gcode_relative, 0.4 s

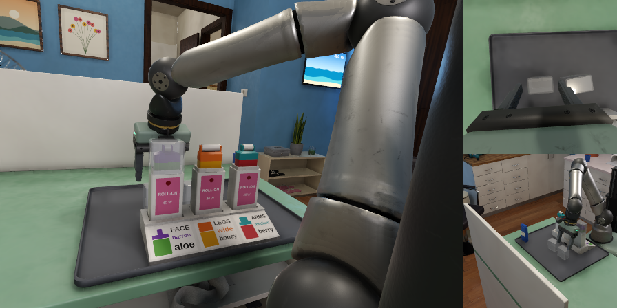R 479 -1 90, 30 -5 -95, -15 -99 0, 74. Base. Camera -59 220 277, 76 -61 -22, -61 -79 9

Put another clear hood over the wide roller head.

G91 G1 X0.8 Y-0.8 Z-26.1 A0.0 B0.0 C0.5 S74.1
